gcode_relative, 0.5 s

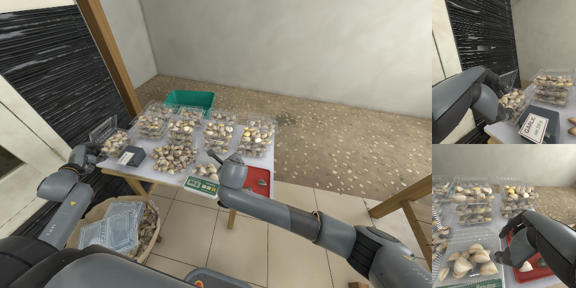R 528 101 103, 18 47 -86, 89 -46 -7, 17, tips 17 23 124, 26 70 125, 6 44 75, -13 40 67. L 424 613 146, 71 1 -71, -49 -71 -50, 32, tips 17 -22 124, 26 -70 125, 6 -71 125, -15 -71 121. Base. Head 16 46. Camera 128 22 660, 67 19 -72, 28 -96 0

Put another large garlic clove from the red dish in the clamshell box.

T1 G91 G1 X16.4 Y-78.2 Z-32.9 A1.3 B-1.0 C15.5 S17.2
